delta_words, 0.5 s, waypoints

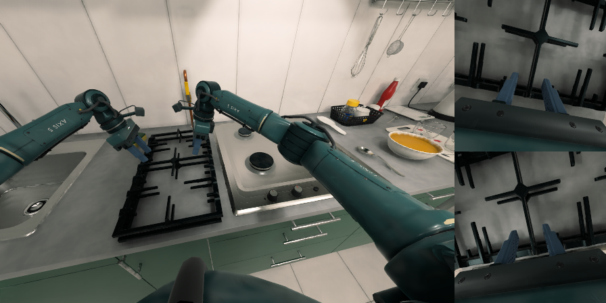R -120 339 461, -31 95 -6, -19 0 98, 44. L -299 347 430, 36 93 7, 18 0 -98, 44. Base. Head -11 38. Camera 452, 0 62 79, 100 0 0

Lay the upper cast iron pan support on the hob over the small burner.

R right 7 down 50 near 4 L right 6 down 49 near 6 B500500500
